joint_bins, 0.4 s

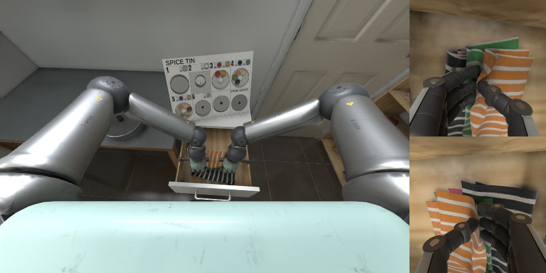R joints 82 26 -127 113 -54 -28 -5, 385 -128 647, 11 0 -99, -99 3 -11, 0, tips 0 -8 144, 23 9 147, 0 9 146, -23 9 147. L joints 83 8 -126 105 -56 -22 2, 389 33 648, 11 0 -99, 99 -4 11, 0, tips 0 9 144, 23 -9 146, 0 -8 145, -23 -10 146. Torso joints 664. Base. Head 0 58. Camera 124 0 1376, 53 0 -85, 0 -100 0

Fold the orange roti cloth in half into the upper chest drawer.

119 130 129 136 127 96 132 0 128 128 128 128 128 128 128 128 128 128 128 128 126 117 117 143 123 89 155 0 128 128 128 128 128 128 128 128 128 128 128 128 126 128 128 128 128 128
